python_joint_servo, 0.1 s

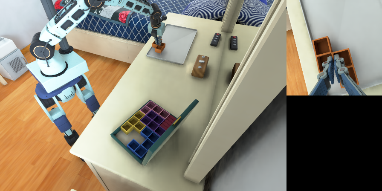R joints -59 49 14 71 5 44 -45, 242 660 63, -11 34 -93, 95 31 0, 3. Torso joints 433. Base. Camera 931 -182 765, -46 46 -76, 71 71 -1
arm.servo_j([-1.025, 0.860, 0.239, 1.242, 0.093, 0.776, -0.787])
arm.gripper.move(0.003)
torso.move(0.433)
base.move(0.000, 0.000, 0.000)

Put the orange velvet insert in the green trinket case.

arm.servo_j([-1.001, 0.768, 0.231, 1.300, 0.104, 0.800, -0.749])
arm.gripper.move(0.000)
